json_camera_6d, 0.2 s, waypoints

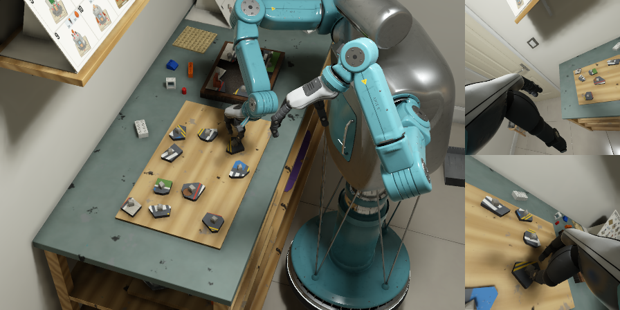R 7 -64 2069, -2 70 72, -60 -58 55, 13, tips 15 27 125, 15 67 125, 7 44 74. L 153 -67 1508, -2 70 72, 98 -14 16, 96, tips 15 12 123, 21 -106 124, 4 -106 125. Base. Camera 1509, 2 -70 -72
{"right": {"position": [0.007, -0.064, 2.069], "rotation": [-0.797, 0.422, -0.432, -0.603, -0.581, 0.546], "gripper": 0.013, "thumb": [0.015, 0.027, 0.125], "index": [0.015, 0.067, 0.125], "middle": [0.007, 0.044, 0.074]}, "left": {"position": [0.153, -0.067, 1.508], "rotation": [-0.211, -0.705, 0.677, 0.977, -0.141, 0.157], "gripper": 0.096, "thumb": [0.015, 0.012, 0.123], "index": [0.021, -0.106, 0.124], "middle": [0.004, -0.106, 0.125]}, "base": [0.000, 0.000, 0.000]}

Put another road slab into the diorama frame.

{"right": {"position": [0.007, -0.063, 2.070], "rotation": [-0.798, 0.421, -0.432, -0.602, -0.582, 0.547], "gripper": 0.013, "thumb": [0.015, 0.027, 0.125], "index": [0.015, 0.067, 0.125], "middle": [0.006, 0.044, 0.074]}, "left": {"position": [0.153, -0.067, 1.508], "rotation": [-0.211, -0.705, 0.677, 0.977, -0.141, 0.157], "gripper": 0.096, "thumb": [0.015, 0.012, 0.123], "index": [0.021, -0.106, 0.124], "middle": [0.004, -0.106, 0.125]}, "base": [0.000, 0.000, 0.000]}
